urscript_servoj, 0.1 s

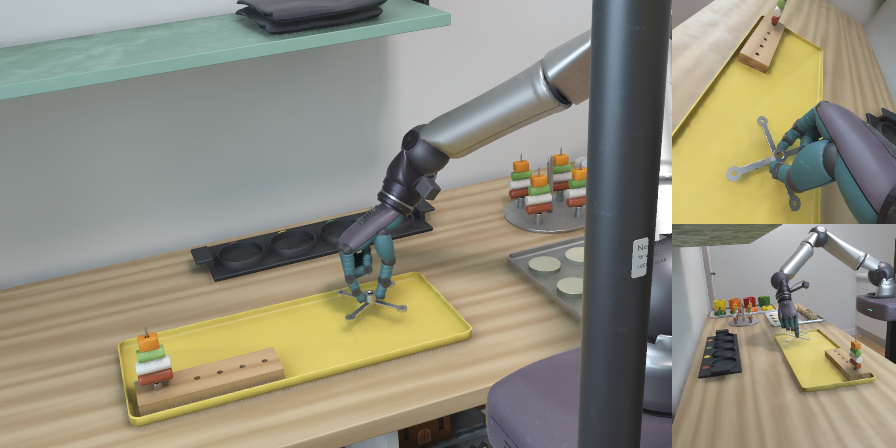R joints 29 57 53 89 -5 46 -69, 525 167 863, -17 3 -98, 15 99 0, 5, tips 15 32 124, 16 61 126, 7 44 65, -10 41 58, -22 40 53. Torso joints 637. Base. Camera -553 526 1498, 87 -26 -41, -32 -94 -9
servoj([0.4998, 1.0015, 0.9177, 1.5555, -0.0875, 0.8063, -1.2010])
rq_move(241)
set_thumb([0.015, 0.032, 0.124])
set_index([0.016, 0.061, 0.126])
set_middle([0.007, 0.044, 0.065])
set_ring([-0.010, 0.041, 0.058])
set_little([-0.022, 0.040, 0.053])
set_torso([0.637])
set_base([0.000, 0.000, 0.0000])

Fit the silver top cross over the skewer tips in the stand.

servoj([0.6056, 0.9091, 0.9319, 1.5466, -0.0302, 0.8410, -1.1404])
rq_move(255)
set_thumb([0.015, 0.039, 0.122])
set_index([0.017, 0.054, 0.124])
set_ring([-0.010, 0.042, 0.058])
set_little([-0.021, 0.040, 0.053])
set_base([0.000, 0.000, -0.0001])
